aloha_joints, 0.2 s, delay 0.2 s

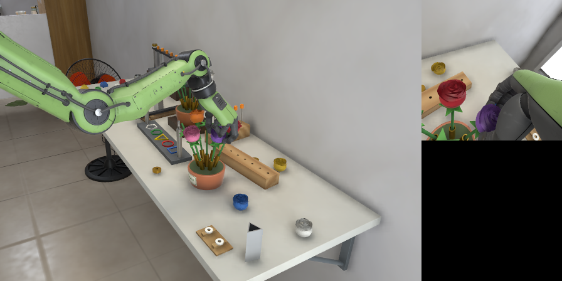R joints 39 20 67 -88 73, 638 -371 1042, 17 31 -94, 22 -94 -27, 36, tips 15 20 124, 23 72 125, 6 71 125, -10 43 56. Torso joints 881. Base. Camera -121 -930 1492, 71 55 -45, 62 -79 2
[0.678, 0.352, 1.165, -1.535, 1.273, 0.38, 0.015, 0.020, 0.124, 0.023, 0.072, 0.125, 0.006, 0.071, 0.125, -0.010, 0.043, 0.056, 0.881, 0.000, 0.000, 0.000]

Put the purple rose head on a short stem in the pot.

[0.675, 0.351, 1.165, -1.535, 1.275, 0.49, 0.015, 0.013, 0.124, 0.024, 0.080, 0.126, 0.006, 0.080, 0.125, -0.010, 0.042, 0.058, 0.881, 0.000, 0.000, 0.000]
